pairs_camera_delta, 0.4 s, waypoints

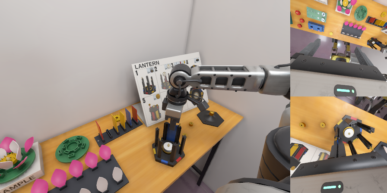R 106 113 520, 0 83 55, -37 51 -78, 2. L -336 -46 93, 0 83 55, 78 -35 52, 110. Base. Camera 483, 0 -83 -55

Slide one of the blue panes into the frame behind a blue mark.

R: position x=+0 y=+1 z=+1 grip=+16 | base forward=+0 left=+0 turn_left=+0.0
